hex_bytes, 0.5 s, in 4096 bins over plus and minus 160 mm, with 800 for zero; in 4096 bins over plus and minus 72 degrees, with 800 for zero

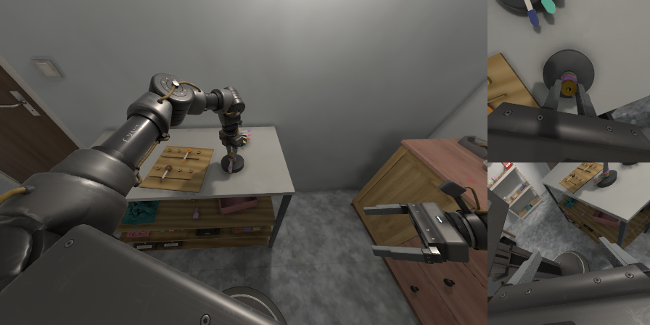R 307 383 156, -79 56 24, 43 24 87, 110. L -58 549 597, 0 100 0, 75 0 -66, 28. Camera 630, 0 72 70, 100 0 0

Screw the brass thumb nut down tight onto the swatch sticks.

8008008008008008000007F97FA8028007FCE9ACBF
